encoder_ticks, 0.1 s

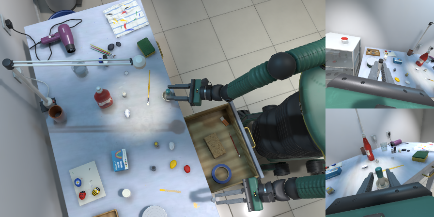R joints -21 69 -11 96 29 -54 2, 717 -161 169, 93 -19 -30, -20 -98 0, 43. L joints 40 29 20 135 -20 -50 -3, 585 320 335, 93 4 -36, 5 -100 0, 14. Torso joints 531. Base. Camera 795 348 1573, -3 -30 -95, -100 8 0
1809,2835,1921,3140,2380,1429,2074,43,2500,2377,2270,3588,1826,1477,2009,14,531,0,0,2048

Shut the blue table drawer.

1798,2802,1930,3210,2381,1403,2089,43,2500,2377,2270,3589,1826,1477,2010,10,531,0,0,2048
